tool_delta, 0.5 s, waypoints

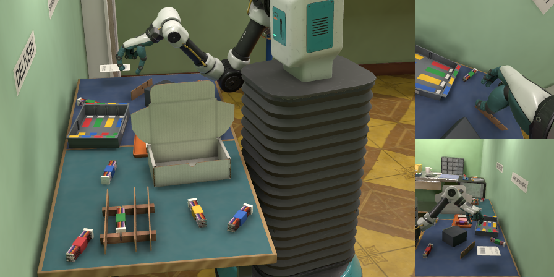R -278 741 1989, -20 98 -7, -96 -19 20, 42, tips 15 19 124, 24 75 125, 6 75 125, -10 40 66, -21 39 60. Base. Camera 881, 0 46 89, 100 1 0

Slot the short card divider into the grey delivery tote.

R377469550519485532500t500500500i500500500m500500500r500500500l500500500 B500500500
